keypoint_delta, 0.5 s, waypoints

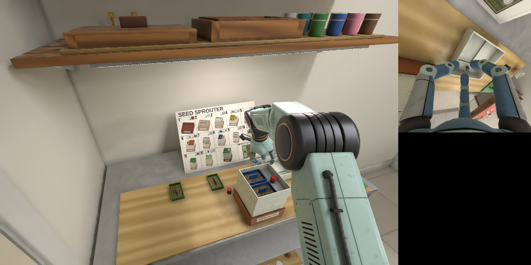R 290 563 605, 31 94 10, 90 -33 28, 26, tips 0 -21 147, 18 11 147, -18 10 147. Base. Head -16 34. Camera 662, 0 56 83, 100 0 0

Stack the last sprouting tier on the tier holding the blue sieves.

R499558501499501499507497502t500500500i500500500m500500500 B500500500
